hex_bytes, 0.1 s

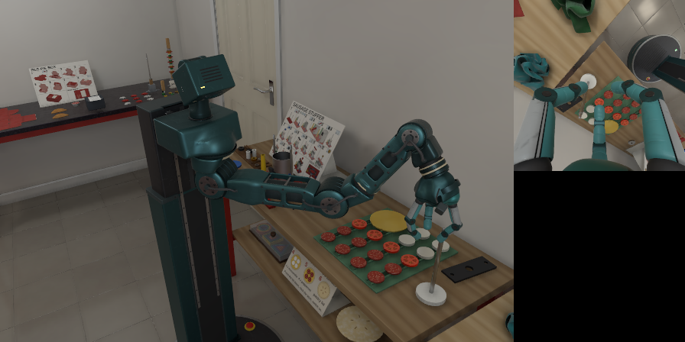R 385 603 802, -1 100 -1, -69 0 72, 42, tips 0 -29 152, 25 15 152, -25 15 153. Base. Camera 906, -2 46 89, 100 5 0

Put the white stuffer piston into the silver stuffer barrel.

800800800800800800B718008008008008008008008008007FD80081A
